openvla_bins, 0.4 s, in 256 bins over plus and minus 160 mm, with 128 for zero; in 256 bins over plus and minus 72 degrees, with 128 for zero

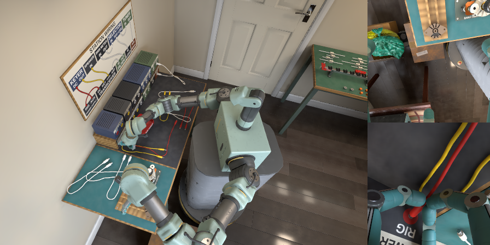R -338 131 1304, -36 44 82, -25 81 -54, 3, tips 0 -13 133, 4 3 133, -8 5 132. L -158 301 850, -5 56 83, -6 -83 55, 142, tips 0 82 147, 71 -41 147, -71 -41 147. Base. Camera 1190, 5 -56 -83

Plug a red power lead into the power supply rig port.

127 125 124 130 122 133 0 128 128 128 127 128 127 129 127 127 128 128 128 128 128 128 255 128 128 128 128 128 128 128 128 128 128 128 128
